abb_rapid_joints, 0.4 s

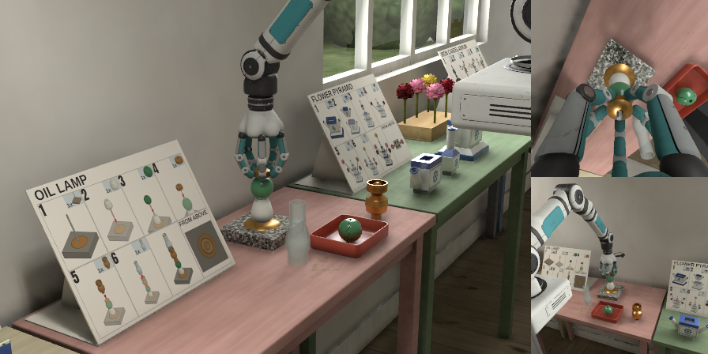R joints 1 61 78 0 41 -161, 684 -13 162, 0 0 -100, -94 35 0, 38, tips 0 -24 147, 24 -8 147, 16 22 147, -17 24 147, -25 -8 147. Torso joints 891. Camera -245 1483 687, 50 -81 -29, -85 -52 -1
MoveAbsJ [1.3,61.1,78.0,0.1,40.8,-160.7], vmax, fine, tool0;
g_MoveTo 37.8;
Set_thumb [0.0,-24.3,146.9];
Set_index [24.1,-7.7,146.8];
Set_middle [16.3,21.8,147.2];
Set_ring [-16.6,23.9,146.7];
Set_little [-25.2,-8.1,146.9];
Set_torso [890.6];

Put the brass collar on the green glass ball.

MoveAbsJ [1.2,60.3,78.4,-0.1,41.2,-161.3], vmax, fine, tool0;
g_MoveTo 54.3;
Set_thumb [0.0,-34.7,146.5];
Set_index [33.8,-11.4,146.3];
Set_middle [21.4,29.5,146.8];
Set_ring [-22.5,31.4,146.2];
Set_little [-34.9,-11.2,146.3];
